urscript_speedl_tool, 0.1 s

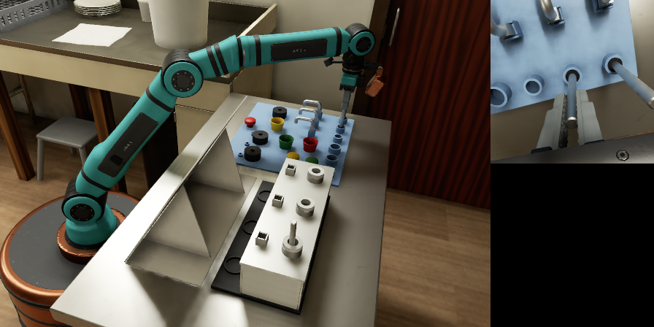R 361 634 1242, 0 100 0, 37 0 93, 11. Base. Camera 748, 2 58 81, 100 -3 0

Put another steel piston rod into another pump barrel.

speedl(in_tool([0.000, 0.000, -0.113, 0.00, 0.00, 0.00]), a=5)
rq_move(255)
set_base([0.000, 0.000, 0.00])
